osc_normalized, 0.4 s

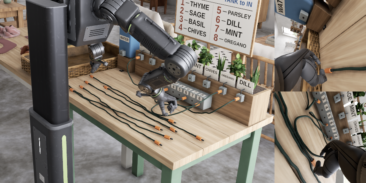R 349 -262 33, 6 -40 -91, 99 15 0, 9, tips 15 24 91, 15 55 91, 5 36 62, -8 34 56, -18 34 49. L 372 384 34, -22 35 -91, -85 -53 0, 8, tips 15 -25 90, 15 -55 92, 6 -37 62, -8 -34 55, -18 -33 50. Base. Camera -812 -1364 826, 60 69 -39, 76 -64 4

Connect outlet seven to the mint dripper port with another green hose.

[0.000, 0.003, 0.002, 0.000, 0.002, -0.014, 0.78, 0.000, 0.000, 0.000, 0.000, 0.000, 0.000, 0.000, 0.000, 0.000, 0.000, 0.000, 0.000, 0.000, 0.000, 0.000, -0.020, -0.036, -0.004, -0.005, 0.005, -0.354, 0.79, 0.000, 0.000, 0.000, 0.000, 0.000, 0.000, 0.000, 0.000, 0.000, 0.000, 0.000, 0.000, 0.000, 0.000, 0.000, 0.000, 0.000, 0.000]
